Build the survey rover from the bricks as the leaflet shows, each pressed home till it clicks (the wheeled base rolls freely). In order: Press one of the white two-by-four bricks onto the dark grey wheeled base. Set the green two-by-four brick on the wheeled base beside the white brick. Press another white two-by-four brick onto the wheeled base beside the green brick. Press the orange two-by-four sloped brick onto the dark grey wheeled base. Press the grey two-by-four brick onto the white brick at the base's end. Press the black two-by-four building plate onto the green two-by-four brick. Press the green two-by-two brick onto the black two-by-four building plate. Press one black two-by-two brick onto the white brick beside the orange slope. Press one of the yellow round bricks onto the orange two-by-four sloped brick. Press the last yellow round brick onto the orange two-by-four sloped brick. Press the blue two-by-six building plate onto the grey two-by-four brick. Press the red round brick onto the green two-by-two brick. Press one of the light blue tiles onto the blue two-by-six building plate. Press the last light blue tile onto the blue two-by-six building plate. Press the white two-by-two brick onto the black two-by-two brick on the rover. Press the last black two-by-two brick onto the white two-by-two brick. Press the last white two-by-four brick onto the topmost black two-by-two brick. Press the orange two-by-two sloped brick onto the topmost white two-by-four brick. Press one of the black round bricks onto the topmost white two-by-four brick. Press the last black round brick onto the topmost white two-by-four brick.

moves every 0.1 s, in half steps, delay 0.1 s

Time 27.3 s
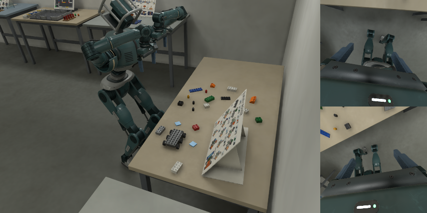C535 R470668590500600500444501417110e402625560 L488675669500600500443501418110e529633730

hold
R495500494
R488500484
R475500466
R459500446
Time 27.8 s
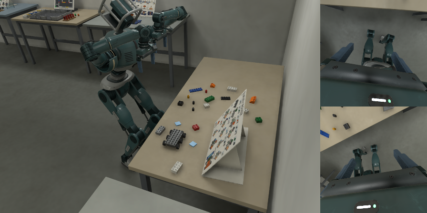C535 R469668588500600500444501417110e401626559 L489675669500600500443500418110e529633730

R447500430
R441500422e431534486
R440500420
R438500421
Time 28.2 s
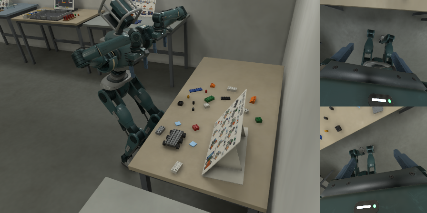C535 R458668573501600501444501417110e389633556 L488675669500600500443500418110e529633730

R440500420
R444500425
R456500441
R470500461
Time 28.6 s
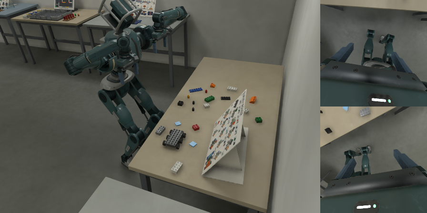C535 R447668559501600501444501417110e377642554 L488675669500600500443500418110e529633730

R483500479e488502503
hold
hold
hold
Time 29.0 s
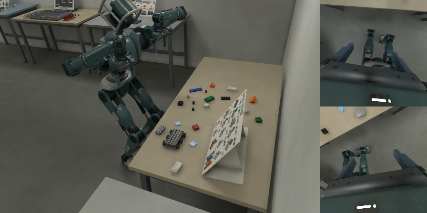C535 R443668553501600500444501417110e373644555 L488675669500600500443501418110e529633730

hold
R500506500 L500506500
R500520500e502520499 L500520500e500518500
R500534500e502536499 L500536500e500536500
R500542500e502544499 L500542500e500544500
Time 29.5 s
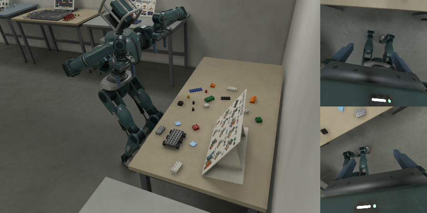C535 R443670553501600500444500417110e373645554 L488677669500600500443501418110e529634730

R500536500e503538501 L500536500e500540500
R500526500e501526502 L500524500e500526500
hold
hold
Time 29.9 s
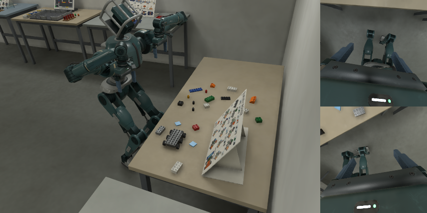C535 R443677553501600500444500417110e373653554 L488684669500600500443501418110e529642730

hold
R500500500
hold
B502499498
B508497489
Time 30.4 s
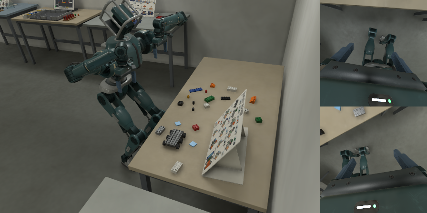C535 R443678553501600500444500417110e373653554 L488684669500600500443501418110e529642730

B518494476
B529491462
B538487450
B545484439
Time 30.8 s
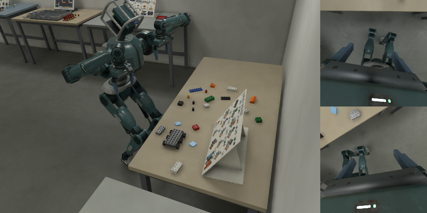C535 R439678546501600500439500421110e370653552 L492684659501600500438500421110e536642718

B551481431
B555479426
B557478423
B557478423
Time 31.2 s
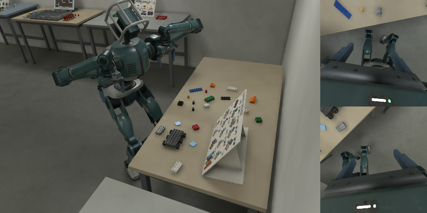C535 R425678526501600500425500434110e358653545 L499684626500600500424500435110e553642675

B554479426
B551481430
B546483437
B539486447
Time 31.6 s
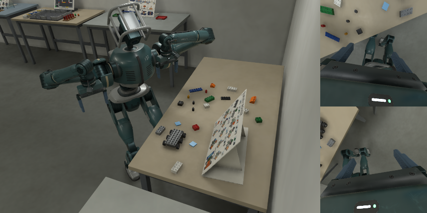C535 R404678507501600500412501452110e343653540 L498684588500600500412501453110e562642625

B530489459
B521493471
B511497485
hold
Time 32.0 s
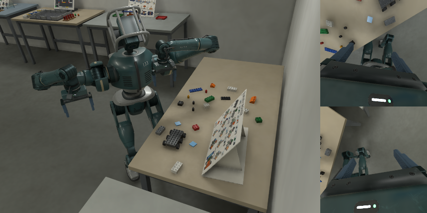C535 R390678498501600500407501464110e334653539 L494684567501600500406501465110e562642594

hold
hold
hold
hold
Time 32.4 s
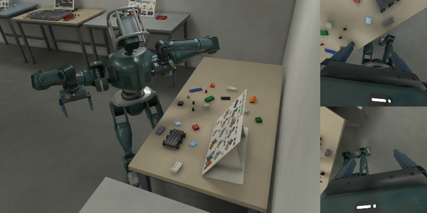C535 R390678498501600500406500465110e334653539 L494684566501600500406501466110e562642593

hold
L514506502500504500468
L530514503500510500500
L558526506500516500500
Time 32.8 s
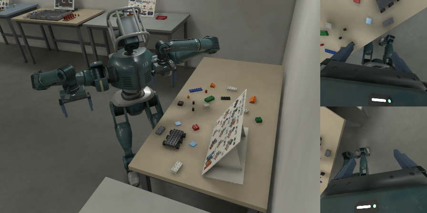C535 R390678498501600500406500465110e334653539 L495685566501600500406501467107e563643594

L581534508500522500500
L597542509500528500500
L602544509500530500500
L604544510499530498500
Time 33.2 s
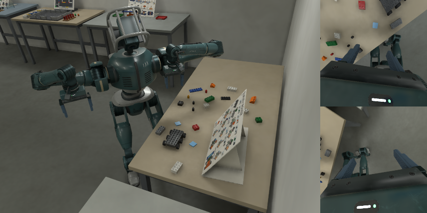C535 R390678498501600500406501465110e334653539 L510691567500600500402500481078e572655605

L604544510499530498500
L604546510499530498500
L602546509499530498500
L604544510499530498500
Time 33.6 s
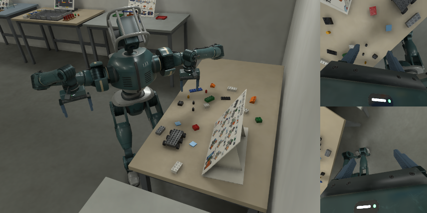C535 R390678498501600500406501465110e334653539 L529700569500600500400500500078e577668626

L604544510499530498500
L606546509499530498500
L605544507499530498500
L605544507499530498500
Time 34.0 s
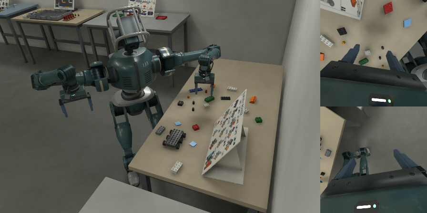C535 R390678498501600500406501465110e334653539 L554711572500600500403500525078e576674641

L604544508499530498500
L605546507499530498500
L606546509499530498500
L604546510501530497500
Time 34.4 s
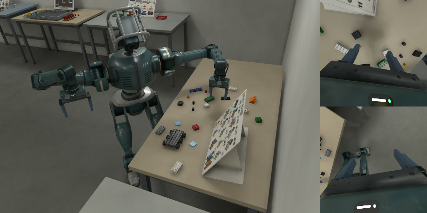C535 R390678498501600500406501465110e334653539 L576720574500600500411500545078e574676648

L605544507501530497500
L605544507499530498500
L605546507499528498500
L599546508499528498500
